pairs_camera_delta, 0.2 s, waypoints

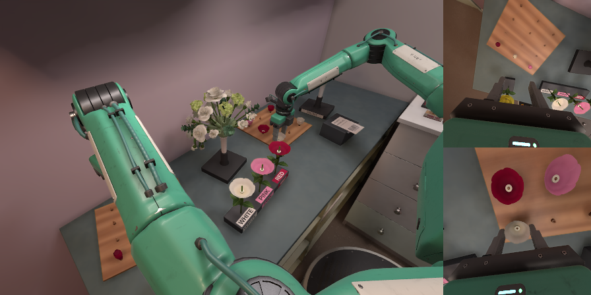R 259 -56 1035, 3 76 65, 72 -47 51, 53. L -192 88 524, 3 75 66, 61 -54 58, 53. Base. Camera 687, -3 -76 -65

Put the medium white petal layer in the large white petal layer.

R: position x=+0 y=-11 z=-10 rotation rx=+0.1 ry=+0.0 rz=+0.3 grip=-3 | L: position x=+0 y=+0 z=+0 rotation rx=-0.7 ry=+0.3 rz=-0.3 | base forward=+0 left=-1 turn_left=+0.0
